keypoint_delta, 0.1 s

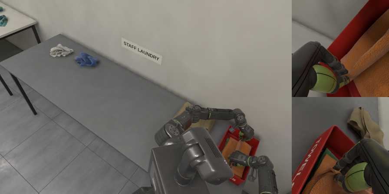R 597 1144 512, 8 99 14, -79 -3 62, 2, tips 12 36 124, 21 52 126, 2 52 127, -13 49 123, -28 49 109. L 725 1140 687, 13 98 13, -76 1 65, 0, tips 17 -36 125, 21 -52 126, 8 -50 126, -13 -47 122, -28 -49 109. Base. Camera 1235, 4 74 67, 100 -6 0

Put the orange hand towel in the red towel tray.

R487518512486500506493499501t507534484i498480491m503486493r501499499l500501500 L490517510483500506484503508t503465483i498520491m497510495r500500500l500499500 B500500500
